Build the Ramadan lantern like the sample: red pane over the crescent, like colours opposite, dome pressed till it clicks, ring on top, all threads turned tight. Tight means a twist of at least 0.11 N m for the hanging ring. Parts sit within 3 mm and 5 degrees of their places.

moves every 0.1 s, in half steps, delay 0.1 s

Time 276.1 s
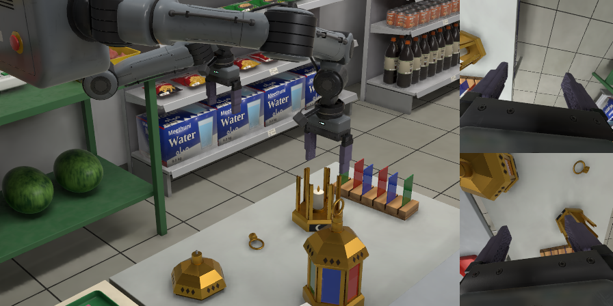C526 R559682603500600500431500573094e529584543 L495680695500600500431500573094e411647673

hold
B500500503
B501498510
B502497521
B502495532
B503494541
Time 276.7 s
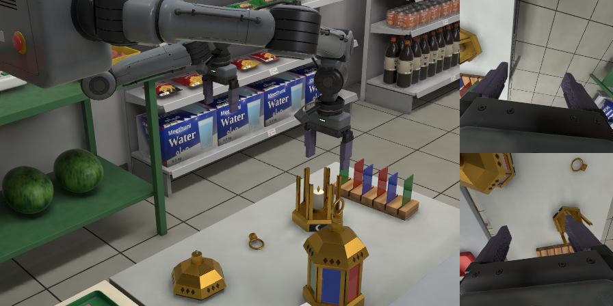C526 R560682610500600500428500569094e532584547 L492680699500600500428500570094e409647673

B504492550
B504491558
B505490564
B505490569
B506489574
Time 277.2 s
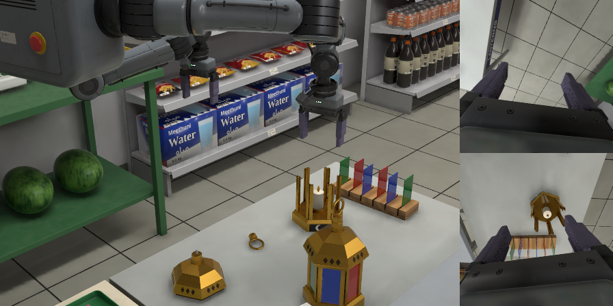C526 R560682643500600500415500552094e545584574 L474680716500600500415500553094e400647672

B506489577
B506488578
B506488577
B506489576
B506489573
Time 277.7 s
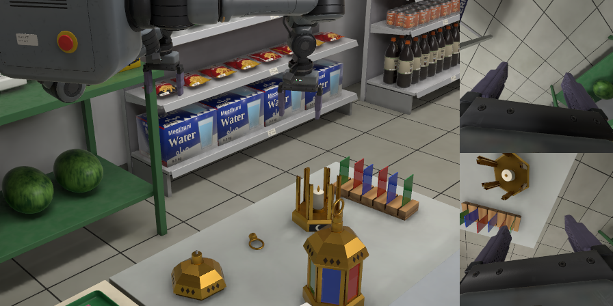C526 R548682687500600500403500525094e554584616 L445680731500600500403500525094e387647668

B505490569
B505491563
B504491556
B504492548
B503494539
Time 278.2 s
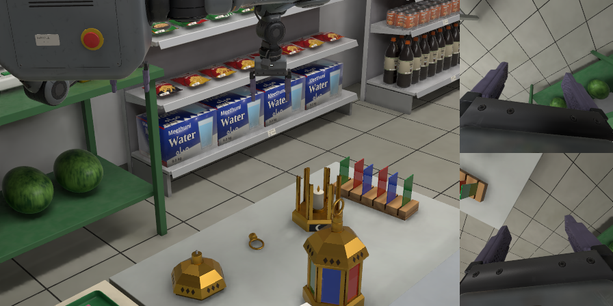C526 R529682720500600500400500501094e552584654 L418680738500600500400500501094e377647661

B502496530
B501497520
B501499509
hold
hold
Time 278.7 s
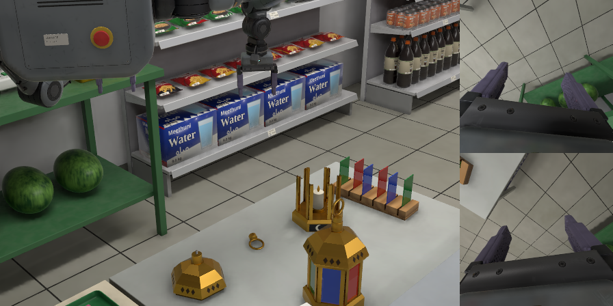C526 R521682730500600500400500493094e548584668 L409680738500600500400500493094e373647658

hold
hold
hold
R500502500 L500502500
R500510500e500510500 L500510500e500510500
R500524500e500526500 L500524500e500526500
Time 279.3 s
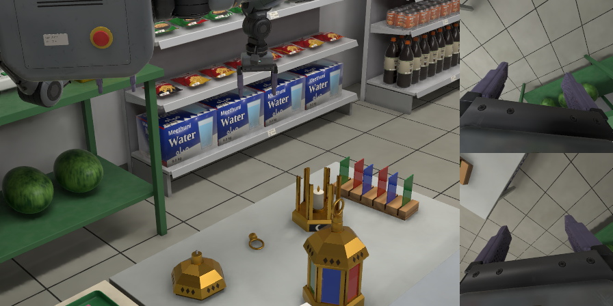C526 R521683729500600500400500493094e548584668 L409680738500600500400500493094e373647658

R500540498e500538500 L500540498e500538500
R500550500e498544502 L500550498e500542498
R500548500e498544502 L500548500e500542498
R500544500e500542500 L500544500e502542500
R500540500e500540500 L500540500e500542500
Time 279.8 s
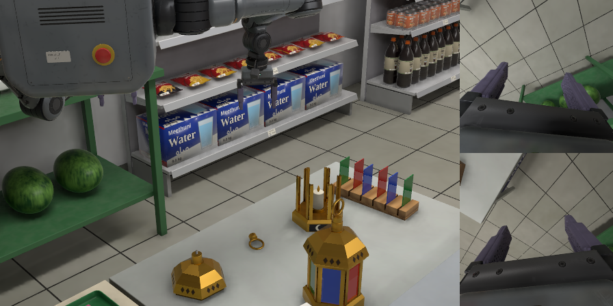C526 R521694729500600500400500493094e548594669 L409692738500600500400500493094e373656658

R500540500e500542500 L500540500e500542500
R500542500e500542500 L500542500e500542500
R500542500e500542500 L500542500e500542500
R500540500e500542500 L500542500e500540500
R500532500e502538498 L500532500e500538502
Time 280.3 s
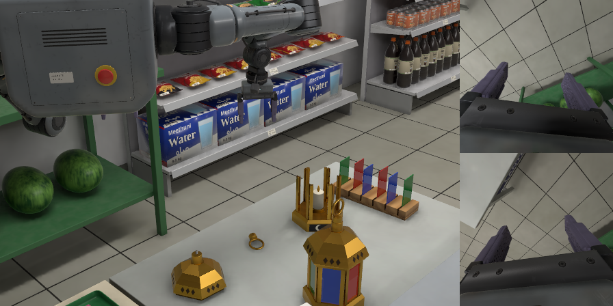C526 R521706729500600500400500493094e548605669 L409704738500600500400500493094e373668658

R500520500e502528498 L500518500e501532504
hold
L500500502
hold
hold
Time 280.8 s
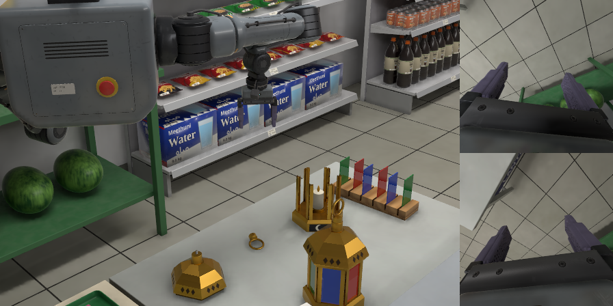C526 R521709730500600500400500493094e548611668 L409707738500600500400500493094e373674658

hold
R518502489500490500460
R537504479500478500460
R551504470500470500460
R557504465500464500460
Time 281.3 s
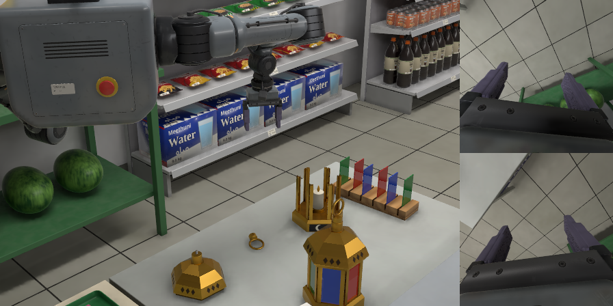C526 R526710726500600500402500482084e550611665 L409707738500600500400500493094e373674658

R560506463500462500460
R560506463500464500460
R560506463500464500472
R561506465500462500500
R563506464500462500500
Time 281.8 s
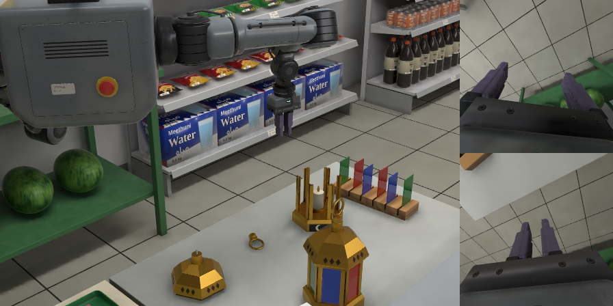C526 R543711716500600500414500448020e557610653 L409707738500600500400500493094e373674658

R563506464500462500500
R560506463500462500500
R558506463500462500500
R561506465500464498500
R561504465500464498500
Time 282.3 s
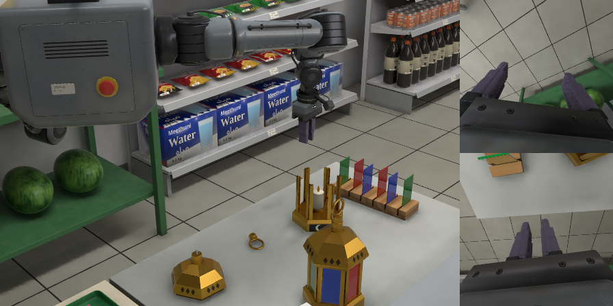C526 R560713706500600500438500421020e561610642 L409707738500600500400500493094e373674658

R561504465500462500500
R561506465500462500500
R560506463500462500500
R561506465500462500500
R561506465500462500500
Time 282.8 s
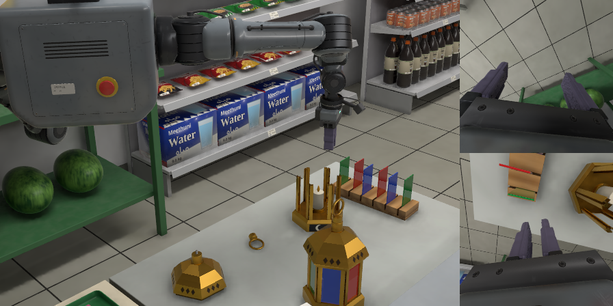C526 R577715696500600500470500405020e563610634 L409707738500600500400500493094e373674658

R561506465500462500500
R560504463500462500500
R560504463500464500500
R561506465500464500500
R561506465502462500500
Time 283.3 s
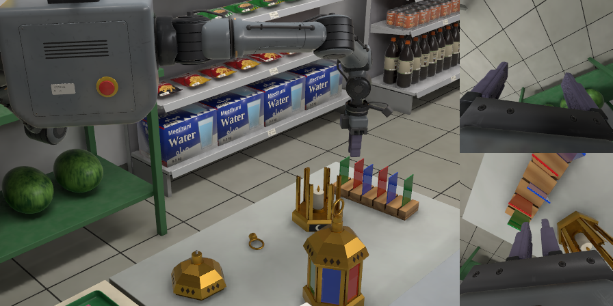C526 R594716686499600500505500400020e563609630 L409707738500600500400500493094e373674658

R561506465502462498500
R560506463500462498500
R561506465500462500500
R561504465500462500500
R561504465500462500500
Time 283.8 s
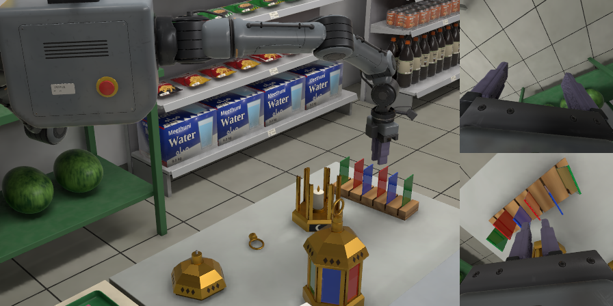C526 R610718676500600500541500409020e563610631 L409707738500600500400500493094e373674658

R560506463500464500500
R559506465500464498500
R557504467500466498500
R544504474500472500500
R529502482500482500500
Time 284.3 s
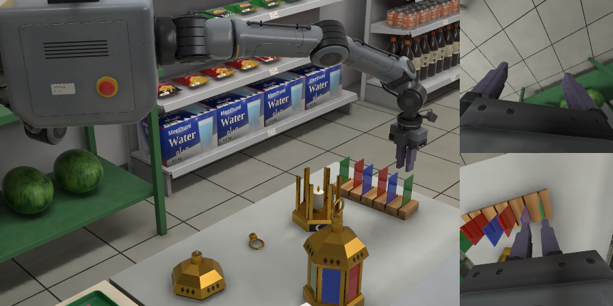C526 R626719666500600500569500427020e561616639 L409707738500600500400500493094e373674658

R515502491500490498500
hold
R500500502500500500500
hold
hold
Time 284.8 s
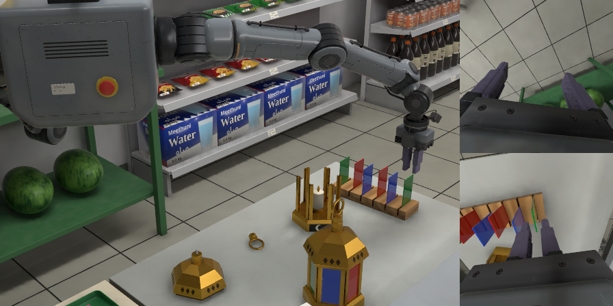C526 R629719665500600500573500432020e560619641 L409707738500600500400500493094e373674658

R498524502e498504502
R496546503e495518505
R494552503e492530510
R498544500e489534506
R500526500
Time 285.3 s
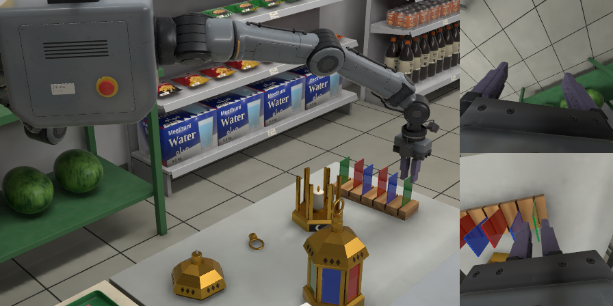C526 R628728665500600500573500432020e559623643 L409707738500600500400500493094e373674658

hold
hold
R500498500502502500480
hold
R502500500500500500500
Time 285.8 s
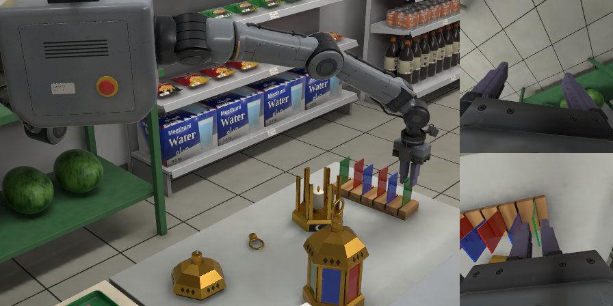C526 R628730665500600501573500431020e558625643 L409707738500600500400500493094e373674658

hold
hold
hold
R500500498
hold
hold
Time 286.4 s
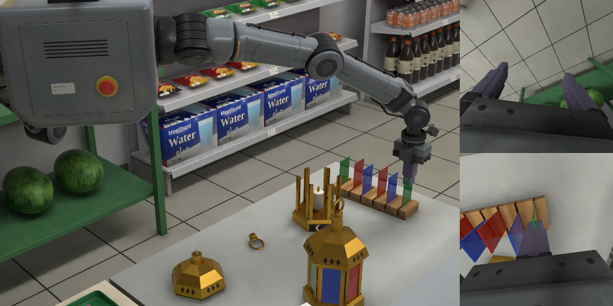C526 R629730665500600500573500432001e558626643 L409707738500600500400500493094e373674658

hold
R500466500
R500432500
R496408499500496500500
R483400495500494500500
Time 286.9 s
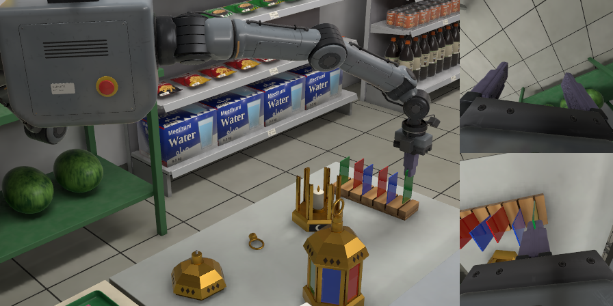C526 R629720665501600501573500432001e560619641 L409707738500600500400500493094e373674658

R466400490498492502500
R453406486499490504500e511464406
R434422482499488504500e505468391
R418434474498488500500e495460385
R407456472500490500500e488452392
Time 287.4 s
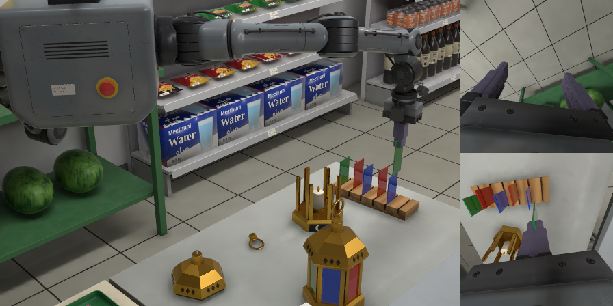C526 R616696662500600500579500439001e564607618 L409707738500600500400500493094e373675658

R399480472500492500500e483450409
R395494470500492502500e480458426
R395500470500492502500e478466435
R397502470500492502500e477480439
R399502472500492502500e478488445
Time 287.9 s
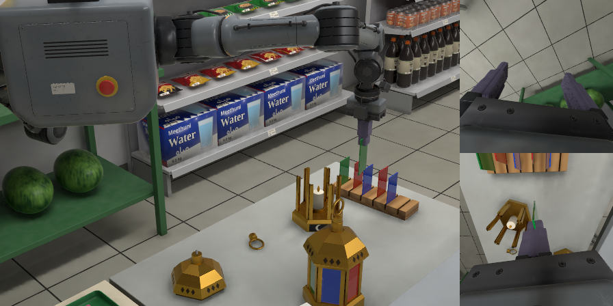C526 R589692653501600500584499445001e559595594 L409707738500600500400500493094e373674658

R419502478500494502500e483492460
R444502484e489496474
R472500491
R491500498500498500500
hold
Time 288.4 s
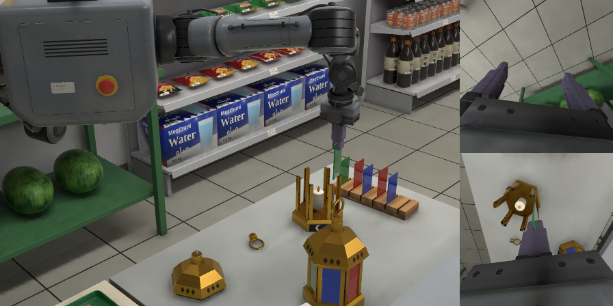C526 R573692649500600500586500448001e555593584 L409707738500600500400500493094e373674658

hold
R500508502
R501516504
R501522504
R500528502
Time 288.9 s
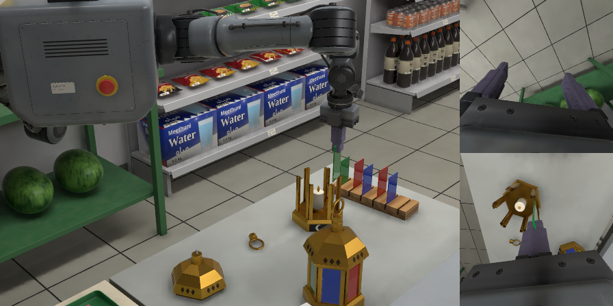C526 R573695649500600500586500449001e556594585 L409707738500600500400500493094e373674658

R500542500
R500558500
R500574500e513524524
R500582500e514528530
R500574500e512526532
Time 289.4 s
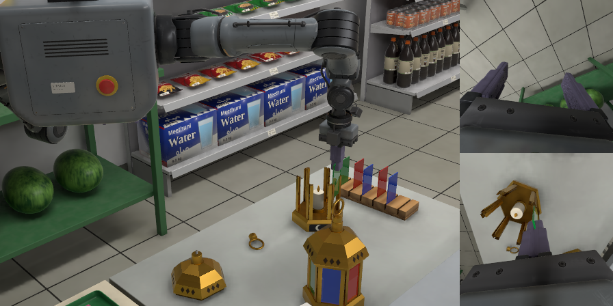C526 R573711649500600500586500449001e558597590 L409707738500600500400500493094e373674658

R500560498
R500540500
R500524500
hold
R500502500
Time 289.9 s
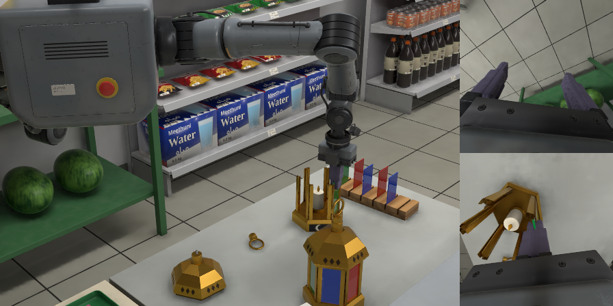C526 R573723649500600500586500449001e561602597 L409707738500600500400500493094e373675658

hold
hold
R500502500500500500518
hold
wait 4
R500482502
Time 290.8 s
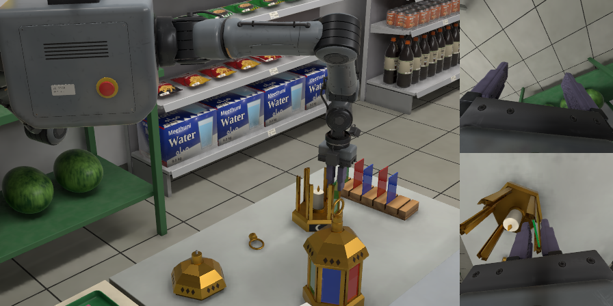C526 R573724649500600500586500449019e561602597 L409707738500600500400500493094e373675658

R500450502500502500500
R520438507500506500500
R550450519500510500500e500496500
R576474535500512500500e510514533
R589502543500512500500
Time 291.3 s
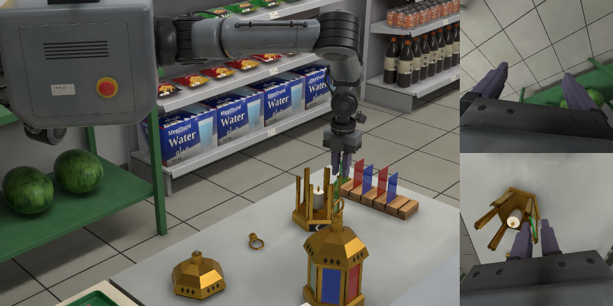C526 R578713651500600500584500445019e560599594 L409707738500600500400500493094e373674658

R593518542498512500500
R595520542500510500500
R595520544500510500500
R595522540500510500500
R580520536500510498500
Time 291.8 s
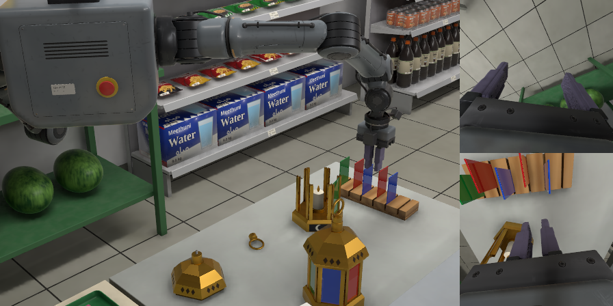C526 R604716663499600500577500436019e564605615 L409707738500600500400500493094e373674658

R562514527500508498500
R538508518
R517504505
hold
hold
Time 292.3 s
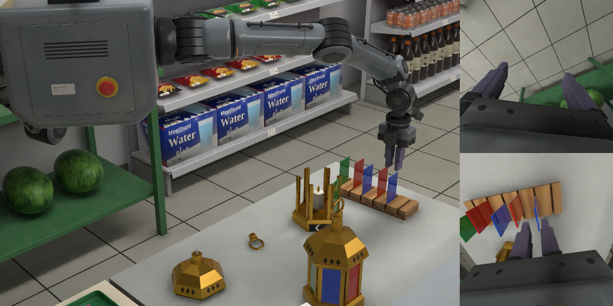C526 R618719669499600500574500432019e563612633 L409707738500600500400500493094e373674658

hold
R500524502
R500546502
R498552500
R500544498
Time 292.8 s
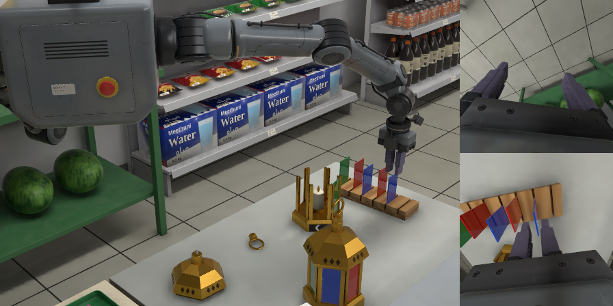C526 R618724669500600500574500432019e562615636 L409707738500600500400500493094e373674658

R502524500
R502508500
R500500500
R500500500500500498480
hold
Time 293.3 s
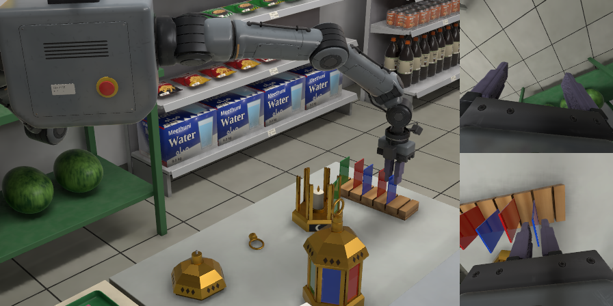C526 R618730669500600500574500432019e561618638 L409707738500600500400500493094e373674658

hold
R500498500
hold
hold
hold
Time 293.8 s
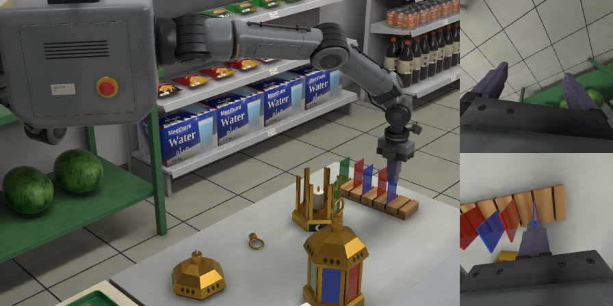C526 R618730669501600500574499432001e561618638 L409707738500600500400500493094e373674658

hold
R500470500
R500440500500498500500
R498428498500484500500
R491430498500472502500
R487434498500466502500
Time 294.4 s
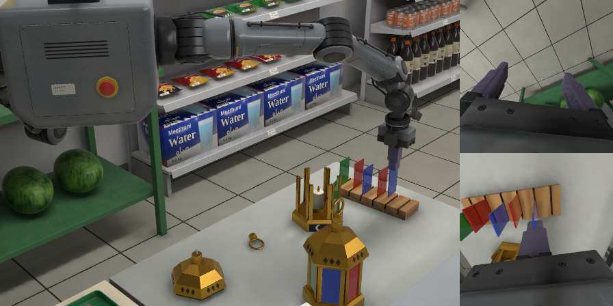C526 R618718669501600500579499439001e563612632 L409707738500600500400500493094e373674658

R487436498498464500500
R484440499498466500500
R477446496500466502500e499492460
R473454495500466502500
R466462494500466500500
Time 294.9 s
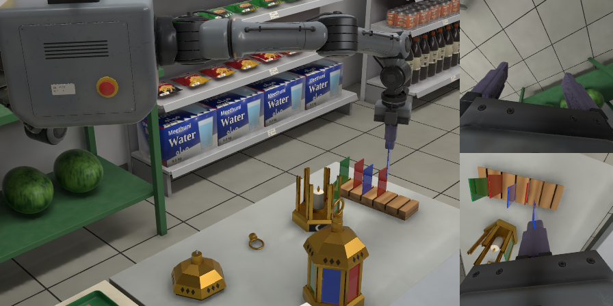C526 R613701668500600500595500468001e564606620 L409707738500600500400500493094e373674658

R462466495500466500500
R456472494500464502500e496474464
R452478491500466502500e494468469
R446484492500466500500e494468465
R440490493500466500500e492466469
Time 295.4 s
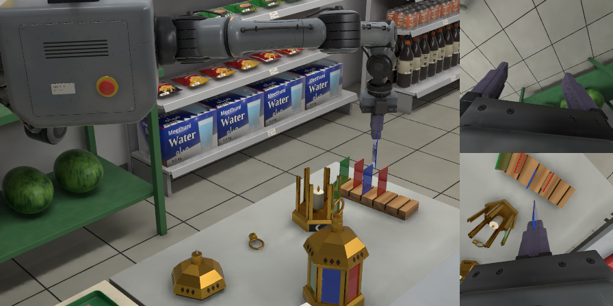C526 R601693666501600500600499501001e563601609 L409707738500600500400500493094e373674658

R435496491500466502500e492474469
R433500490500466502500
R431502488500466500500
R431502488500466500500
R435502489500468502500
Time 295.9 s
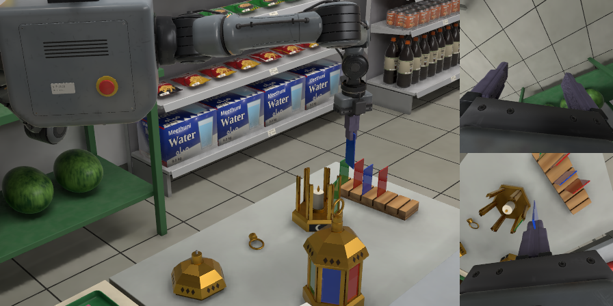C526 R582692664501600500594499534001e561595600 L409707738500600500400500493094e373674658

R452502493498476502500
R469500496500484500500
R484498499500492500500
R496500499
hold
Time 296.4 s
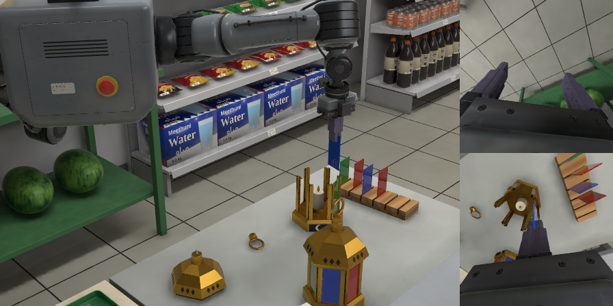C526 R573692662500600500587500549001e560592596 L409707738500600500400500493094e373674658

hold
R500508500e502512498
R502518500e502514502
R502524502e503508506
R502528502e503504508
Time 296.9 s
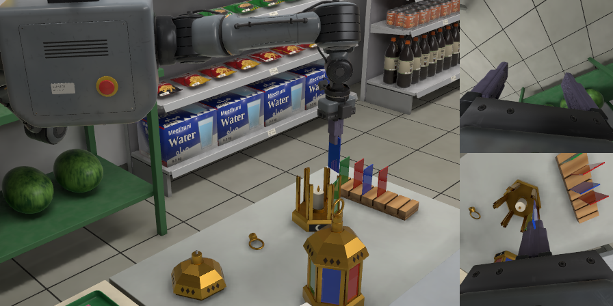C526 R573695662500600500587500549001e560594597 L409707738500600500400500493094e373674658

R500540500
R500558500
R500574500
R500582500
R500574500
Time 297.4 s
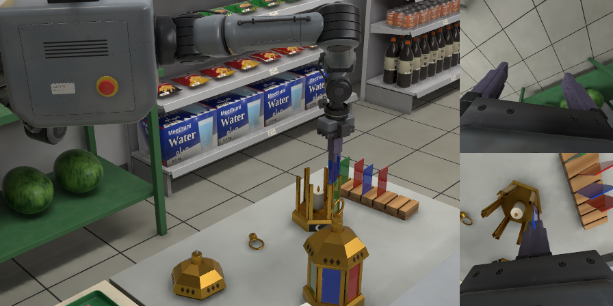C526 R573711662500600500587500549001e562597603 L409707738500600500400500493094e373674658

R500560500
R500540500
R500524500
R500512498
hold
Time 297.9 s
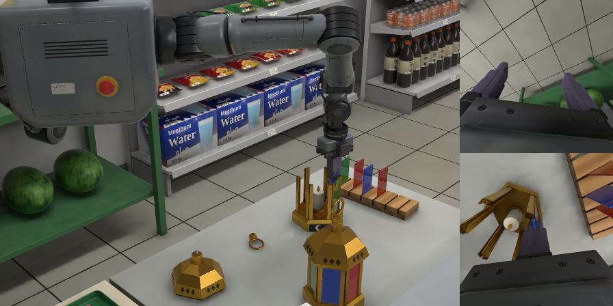C526 R573723662500600500587500549001e563600610 L409707738500600500400500493094e373674658

R500500500
hold
R500500500500500500518
hold
hold
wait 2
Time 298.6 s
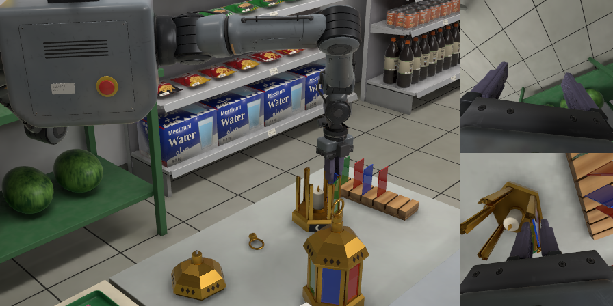C526 R573723662500600500587500549019e563600610 L409707738500600500400500493094e373674658

hold
R500496500
R500472502500502500500e497498482
R500450502500508500500e496492464
R504448501500518500500e495490472
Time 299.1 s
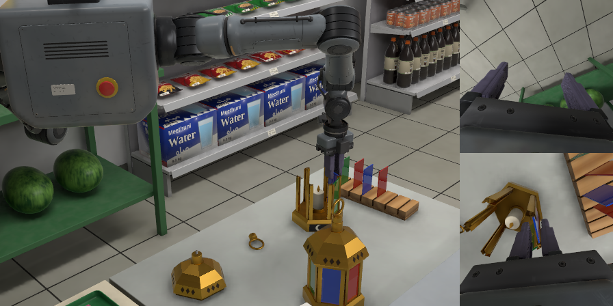C526 R573719662500600500588500547019e563600609 L409708738500600500400500493094e373675658

R509460504500528500500e497490482
R518474507500534500500
R525482512500536500500
R533494512498534500500
R540504517500534500500
